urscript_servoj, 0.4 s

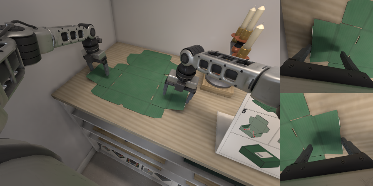R joints 80 -3 -98 50 89 -76 55, 523 36 36, 0 4 -100, -3 -100 -4, 95. L joints 80 48 -99 44 100 -75 -7, 535 465 36, 0 -4 -100, -3 -100 4, 96. Torso joints 464. Base. Head 24 48. Camera 112 32 476, 61 27 -74, 41 -91 0
servoj([1.4029, -0.0461, -1.7133, 0.8797, 1.5505, -1.3262, 0.9644]) # right
rq_move(34) # right
servoj([1.4020, 0.8380, -1.7195, 0.7617, 1.7366, -1.3076, -0.1224]) # left
rq_move(32) # left
set_torso([0.464])
set_base([0.000, 0.000, 0.0000])
set_head([0.4191, 0.8367])

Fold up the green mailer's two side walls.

servoj([1.3727, -0.0522, -1.7108, 0.8575, 1.5365, -1.3012, 0.9515]) # right
rq_move(35) # right
servoj([1.3671, 0.8231, -1.7046, 0.7355, 1.7442, -1.2869, -0.1409]) # left
set_head([0.4161, 0.8360])
